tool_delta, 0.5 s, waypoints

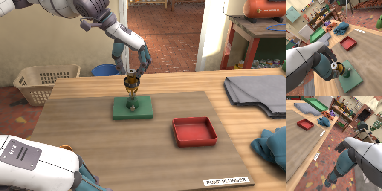R -135 364 196, 0 100 0, 100 0 3, 119, tips 21 -14 152, 30 130 154, 6 130 155. L -44 393 697, -1 100 2, -100 -1 5, 36, tips 22 -29 153, 34 -86 155, 9 -86 154. Camera 581, 0 58 81, 100 0 0

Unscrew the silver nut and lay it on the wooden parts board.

R500500500500500500500 L500499500501501590501t500501500i500500500m500500501
